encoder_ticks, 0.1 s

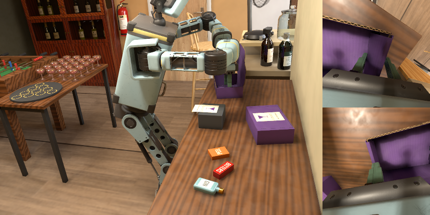R joints 111 26 -92 105 89 -93 79, 447 -94 79, 0 -8 -100, 0 100 -8, 0. L joints 123 22 -116 105 95 -75 80, 443 111 27, 0 14 -99, -1 99 14, 51. Torso joints 457. Base. Camera 289 -1591 675, -14 89 -43, 99 11 -10
3306,2344,1003,3240,3060,989,2946,0,3447,2302,725,3241,3130,1198,2953,51,457,0,0,2048

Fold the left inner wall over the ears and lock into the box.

3302,2345,1000,3239,3057,993,2943,0,3446,2300,720,3236,3131,1190,2950,11,456,0,0,2048
